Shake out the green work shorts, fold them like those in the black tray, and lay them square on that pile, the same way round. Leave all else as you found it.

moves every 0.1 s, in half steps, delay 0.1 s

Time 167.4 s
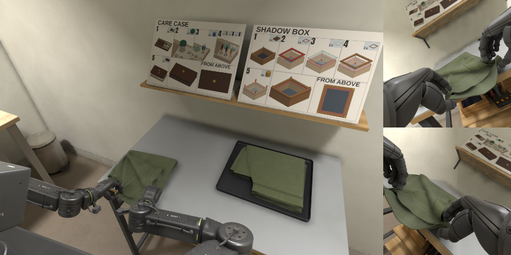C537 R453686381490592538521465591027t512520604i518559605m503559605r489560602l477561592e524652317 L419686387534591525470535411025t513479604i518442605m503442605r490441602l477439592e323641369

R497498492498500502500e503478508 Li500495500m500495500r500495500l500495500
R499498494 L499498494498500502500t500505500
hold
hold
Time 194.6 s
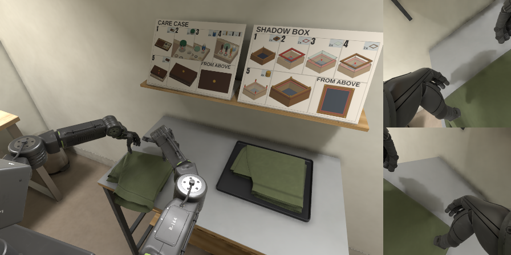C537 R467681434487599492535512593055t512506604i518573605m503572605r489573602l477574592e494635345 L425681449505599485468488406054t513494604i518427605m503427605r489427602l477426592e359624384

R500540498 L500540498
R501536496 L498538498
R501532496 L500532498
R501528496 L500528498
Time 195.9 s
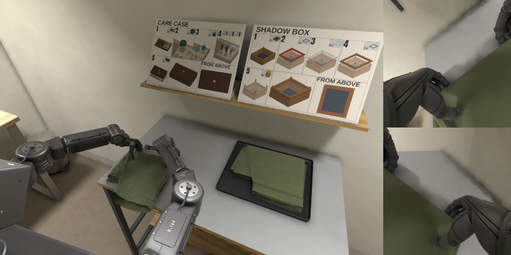C537 R467691435488599492535512593051t512508604i518571605m504572605r490569602l477570593e492639345 L425691449505599486468488406052t512492604i518429605m503428605r489430602l477429592e360629384

R499502492t501516499i500492500m500495500r500496500l500497499 L499502494t501485499i499508500m500505500r500503500l500503500e500496498
Rt501519497i499490499m500493499r500496500l500498499 L499502494t501481497i500510499m500507500r500504500l500504500
R499502494t500497500i500501500m500498500r500499500l500501499 L499502494t501483496i500510498m500508499r500506500l500506500
Rt499492501i500503500m500499500r500501500 L499502494t500490498i500507499m500506500r500507500l500507500
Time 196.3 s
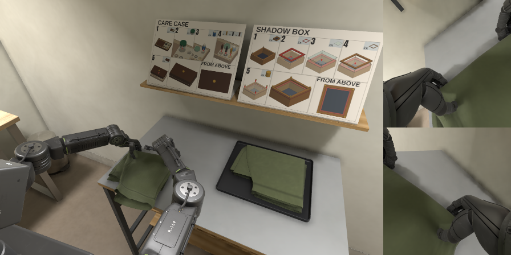C537 R467691434487599492535512593031t513521603i517562605m504566604r490565602l477566592e493639345 L425691449505599486468488406027t514476603i518439605m503435605r489435602l477434592e360628384

R499502494i500503501m500499501r500499500l500501500 L499502494t500496499i500504500m500504500r500506500l500506500
R499502492t499493501r500499500l500499500 Lt499501500i500501500m500501500r500503500l500502500
Rt500498500i500497500m500498500r500497500l500497500 L497502494t499506501i500499500m500500501r500499500l500498500
R497502492t500504500r500495500l500494500 L497502494t499509502i500497501m500499501r500497500l500496500
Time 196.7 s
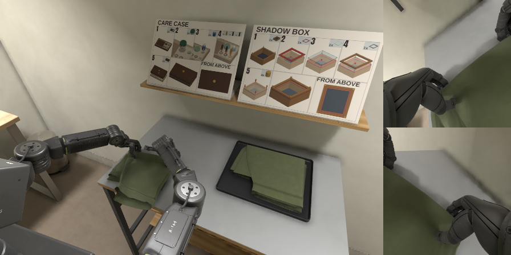C537 R467691433487599492535512593038t513515604i517565606m504565605r490565602l477567591e494639344 L425691448505599486468488406025t513476603i518440605m503438605r489440602l477439592e359628384

Rt501513498i500494499m500497499 L497502492t499507502i500499501m500501501r500499500l500498500
R497502492t501520495i500490498m500495499r500496500 L497502492t499507502m500501500
Rt502521495i500490498m500494499r500497500l500498500 Lt499503501i500503500m500503500r500503500l500502500
R499504494t501517495i500491498m500495499r500496500l500497500 L497504494t500495499i500505499m500502499r500507500l500507500
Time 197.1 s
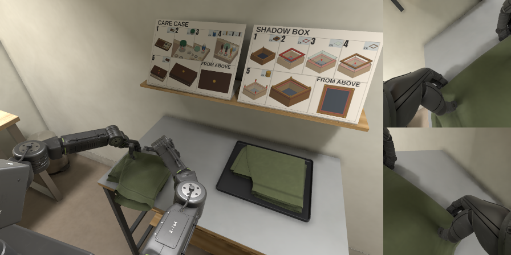C537 R467691432487599492535512593018t514528602i518557604m504560604r490561603l477562592e494640344 L424691447505599486468488406029t513480604i517439606m503439605r489439602l477437592e358628384

R499502494t501512497i500493499m500495500r500495500l500496500 L497504494t501486497i500509498m500504499
Rt501510497i500492499m500495500r500494499l500496500 L497504492t502480494i500511497m500506498
R499502494t501509497l500496500 Ll500502500
R499502494t501510497i499492498m500496499r500495499l500496500 L499504494t501485495i500509498m500504499r500503500l500502500
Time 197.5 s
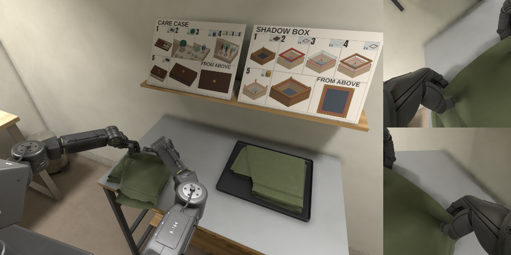C537 R466691432487599492535512593009t514534601i518554604m504556604r490556602l477557592e495640344 L424691446505599486468488406013t514470602i518445604m503444604r489444602l477443592e357628384

Ri499492498m500496499 L499502494t500488496m500504499l500503500
R499502492m500496499r500496500l500497500 L497502494i500509498r500504500
Rt501510496i500491498m500496499r500496500 L497502494t500489497m500504500l500502500
R499504492t501511496m500496499r500496500l500498500 L497504494t500489496i499509498r500504500l500502500
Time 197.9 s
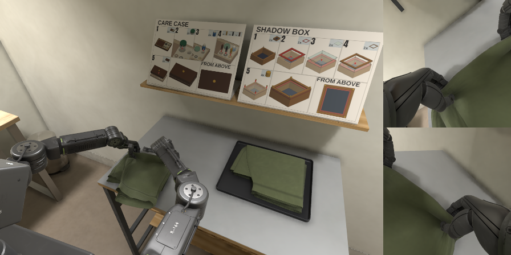C537 R466691431487599492535512593007t514534602i517554605m503554604r490554603l476553592e496640343 L424691446505599486468488406008t515467602i518447604m503446604r489447603l477446592e357627383

R499502492i500491497m500496499 L497504492m501504500l500502500
R497502492i500490497m500495499r500496499l500498500 L497504492t500488496i499510498m501504499r500504499l500502500
Rt500512495 Lt500488495i500510497l500502500
Li500511497m500504499r500504499l500502500
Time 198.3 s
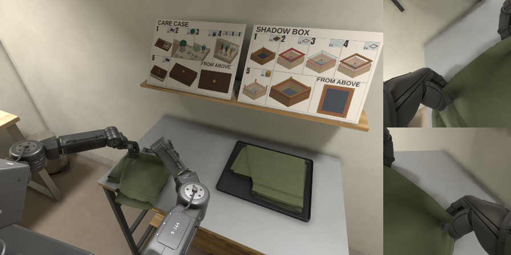C537 R466691430487599492535512593006t514535602i518553605m503553605r489552603l476552592e496640343 L424691445505599486468488406007t515466602i517447605m504447605r489449603l477449592e356627383

Ri499490497r500496500l501499500 L499504496t500487495m500505499l500502500
Rm500495498
Rl500499500 Ll500501500
Lt499486494i500512496m500505498r501503500l500501500
R501504496l500499500
hold
Lr500503499
R501498496t500513495 L499500496l500501500
